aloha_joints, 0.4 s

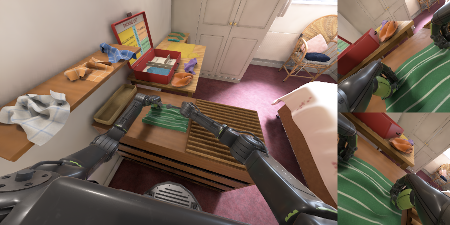R joints 55 4 -74 61 13 -59 70, 617 25 702, 13 5 -99, 99 -2 13, 0, tips 17 47 119, 21 57 124, 4 61 123, -13 60 122, -28 62 109. L joints 33 18 -22 70 27 -53 4, 634 210 703, 11 -7 -99, -98 16 -13, 2, tips 16 -43 122, 21 -58 124, 4 -61 124, -12 -57 122, -28 -59 110. Torso joints 351. Base. Head 12 50. Camera 98 17 1315, 63 13 -77, 21 -98 0
[0.582, 0.319, -0.375, 1.225, 0.464, -0.918, 0.078, 0.02, 0.016, -0.043, 0.122, 0.021, -0.058, 0.124, 0.004, -0.061, 0.124, -0.012, -0.057, 0.122, -0.028, -0.059, 0.110, 0.952, 0.072, -1.289, 1.060, 0.231, -1.024, 1.216, 0.00, 0.017, 0.047, 0.119, 0.021, 0.057, 0.124, 0.004, 0.061, 0.123, -0.013, 0.060, 0.122, -0.028, 0.062, 0.109, 0.351, 0.000, 0.000, 0.000, 0.208, 0.872]

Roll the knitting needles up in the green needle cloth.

[0.571, 0.321, -0.373, 1.230, 0.463, -0.902, 0.078, 0.08, 0.015, -0.037, 0.123, 0.021, -0.059, 0.124, 0.004, -0.061, 0.124, -0.012, -0.057, 0.122, -0.027, -0.059, 0.110, 0.945, 0.077, -1.290, 1.072, 0.214, -1.023, 1.231, 0.00, 0.016, 0.046, 0.121, 0.020, 0.054, 0.123, 0.004, 0.059, 0.123, -0.013, 0.057, 0.122, -0.028, 0.059, 0.109, 0.351, 0.000, 0.000, 0.000, 0.206, 0.872]
